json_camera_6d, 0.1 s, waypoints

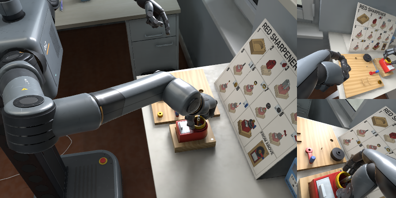R 154 64 938, 7 69 72, 66 -57 49, 42, tips 17 17 123, 26 75 125, 6 76 125, -13 42 57. L 10 -260 1133, -14 98 -14, -96 -17 -23, 0, tips 35 -77 94, 29 -110 121, 6 -40 65, -13 -37 60. Base. Camera 1690, -7 -70 -71
{"right": {"position": [0.154, 0.064, 0.938], "rotation": [-0.744, -0.443, 0.499, 0.664, -0.569, 0.485], "gripper": 0.042, "thumb": [0.017, 0.017, 0.123], "index": [0.026, 0.075, 0.125], "middle": [0.006, 0.076, 0.125], "ring": [-0.013, 0.042, 0.057]}, "left": {"position": [0.010, -0.260, 1.133], "rotation": [0.251, -0.103, -0.963, -0.959, -0.165, -0.232], "gripper": 0.000, "thumb": [0.035, -0.077, 0.094], "index": [0.029, -0.110, 0.121], "middle": [0.006, -0.040, 0.065], "ring": [-0.013, -0.037, 0.060]}, "base": [0.000, 0.000, 0.000]}

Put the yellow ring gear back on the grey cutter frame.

{"right": {"position": [0.152, 0.045, 0.919], "rotation": [-0.745, -0.443, 0.499, 0.663, -0.569, 0.486], "gripper": 0.056, "thumb": [0.017, 0.009, 0.123], "index": [0.027, 0.085, 0.125], "middle": [0.006, 0.084, 0.125], "ring": [-0.014, 0.041, 0.060]}, "left": {"position": [0.010, -0.260, 1.134], "rotation": [0.251, -0.104, -0.962, -0.958, -0.170, -0.231], "gripper": 0.000, "thumb": [0.036, -0.078, 0.094], "index": [0.029, -0.109, 0.121], "middle": [0.006, -0.040, 0.065], "ring": [-0.013, -0.037, 0.060]}, "base": [0.001, 0.000, 0.000]}
